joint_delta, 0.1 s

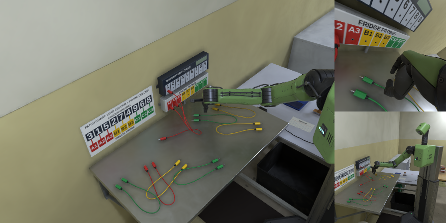R joints 9 45 96 -109 93, 423 -543 54, 2 -14 -99, -20 -97 13, 9, tips 17 30 106, 18 64 108, 7 44 74, -10 40 66. Torso joints 774. Base. Camera 651 602 1030, -2 -76 -65, -99 9 -8

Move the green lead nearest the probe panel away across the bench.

R499494487514503501t500500500i499500499m500500499r500500500 B500500500
